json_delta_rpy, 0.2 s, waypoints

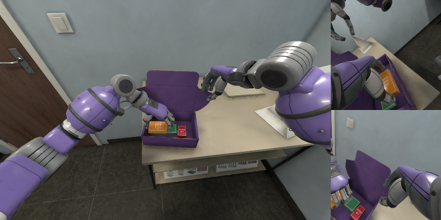R 517 -107 1076, 13 26 -96, 95 23 20, 30, tips 15 24 124, 21 69 125, 4 69 126, -13 70 122. L 469 65 925, 1 0 -100, -4 100 0, 71, tips 15 -4 124, 21 -90 125, 4 -90 125, -13 -90 121. Base. Camera 149 6 1357, 70 6 -72, 9 -100 0

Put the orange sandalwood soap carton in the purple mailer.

{"right": {"position": {"x": 21.6, "y": 22.8, "z": 39.7}, "rotation": {"roll": 2.4, "pitch": -2.6, "yaw": -7.8}, "grip": 0.32, "thumb": {"thumb_x": 0.2, "thumb_y": -0.4, "thumb_z": -0.1}, "index": {"index_x": 0.0, "index_y": 0.2, "index_z": 0.0}, "middle": {"middle_x": 0.0, "middle_y": -0.2, "middle_z": 0.0}, "ring": {"ring_x": 0.0, "ring_y": -0.1, "ring_z": 0.0}}, "left": {"position": {"x": 0.7, "y": -18.4, "z": -37.3}, "rotation": {"roll": -0.1, "pitch": -0.1, "yaw": -0.3}, "grip": 0.58, "thumb": {"thumb_x": 0.4, "thumb_y": -24.0, "thumb_z": -2.0}, "index": {"index_x": -0.2, "index_y": 13.4, "index_z": 0.0}, "middle": {"middle_x": 0.2, "middle_y": 7.3, "middle_z": -0.3}, "ring": {"ring_x": 0.3, "ring_y": 3.6, "ring_z": 0.1}}, "base": {"forward": 0.0, "left": -0.2, "turn_left": 0.0}}
